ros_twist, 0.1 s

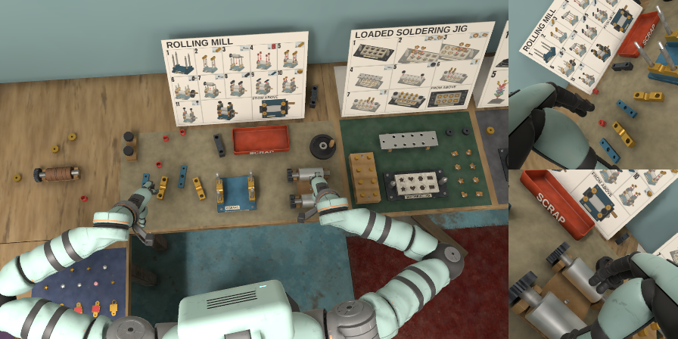R 442 -235 86, 0 0 -100, 100 -1 0, 60, tips 13 3 105, 18 75 105, 3 75 105. L 409 221 213, -1 0 -100, -94 34 1, 81, tips 13 10 103, 17 -86 105, 3 -89 105. Base. Camera 99 -22 1364, 32 -3 -95, -8 -100 1

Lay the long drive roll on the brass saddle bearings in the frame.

right_twist: {linear: {x: -0.011, y: 0.003, z: -0.055}, angular: {x: 0.00, y: 0.00, z: 0.00}}
right_gripper: {position: 0.060}
right_thumb: {thumb_x: 0.000, thumb_y: 0.000, thumb_z: 0.000}
right_index: {index_x: 0.000, index_y: 0.000, index_z: 0.000}
right_middle: {middle_x: 0.000, middle_y: 0.000, middle_z: 0.000}
left_twist: {linear: {x: 0.000, y: 0.000, z: 0.000}, angular: {x: 0.00, y: 0.00, z: 0.00}}
left_gripper: {position: 0.081}
left_thumb: {thumb_x: 0.000, thumb_y: 0.000, thumb_z: 0.000}
left_index: {index_x: 0.000, index_y: 0.000, index_z: 0.000}
left_middle: {middle_x: 0.000, middle_y: 0.000, middle_z: 0.000}
cmd_vel: {linear: {x: 0.000, y: 0.000}, angular: {z: 0.00}}
